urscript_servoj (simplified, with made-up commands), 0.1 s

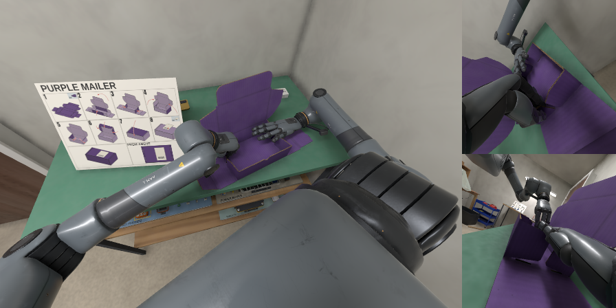R joints -12 52 19 82 123 -96 -83, 367 -430 2, 3 56 -83, 36 77 53, 28, tips 60 102 74, 33 140 100, 6 153 102, -22 143 98. L joints 53 14 -72 104 42 -59 -6, 410 -227 49, 28 -5 -96, 12 99 -1, 3, tips 14 -33 124, 24 -53 125, 6 -53 124, -13 -53 121. Torso joints 664. Base. Head -35 55. Camera 105 -39 558, 47 -33 -82, -57 -82 0
right: servoj([-0.2124, 0.9113, 0.3296, 1.4225, 2.1506, -1.6805, -1.4474])
right: rq_move(181)
right: set_thumb([0.060, 0.102, 0.074])
right: set_index([0.033, 0.140, 0.100])
right: set_middle([0.006, 0.153, 0.102])
right: set_ring([-0.022, 0.143, 0.098])
left: servoj([0.9331, 0.2360, -1.2527, 1.8110, 0.7409, -1.0280, -0.1134])
left: rq_move(247)
left: set_thumb([0.014, -0.033, 0.124])
left: set_index([0.024, -0.053, 0.125])
left: set_middle([0.006, -0.053, 0.124])
left: set_ring([-0.013, -0.053, 0.121])
set_torso([0.664])
set_base([0.000, 0.000, 0.0000])
set_head([-0.6093, 0.9605])

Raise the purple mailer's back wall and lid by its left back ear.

right: servoj([-0.1794, 0.9074, 0.2955, 1.3682, 2.1404, -1.6980, -1.4339])
right: rq_move(183)
right: set_thumb([0.057, 0.103, 0.074])
right: set_index([0.034, 0.142, 0.097])
right: set_middle([0.006, 0.152, 0.101])
right: set_ring([-0.022, 0.142, 0.100])
left: servoj([0.9583, 0.2646, -1.1549, 1.8613, 0.8948, -1.0657, -0.1305])
left: rq_move(192)
left: set_thumb([0.016, -0.022, 0.123])
left: set_index([0.025, -0.067, 0.126])
left: set_middle([0.006, -0.065, 0.124])
left: set_ring([-0.015, -0.069, 0.121])
set_base([0.000, 0.000, 0.0003])
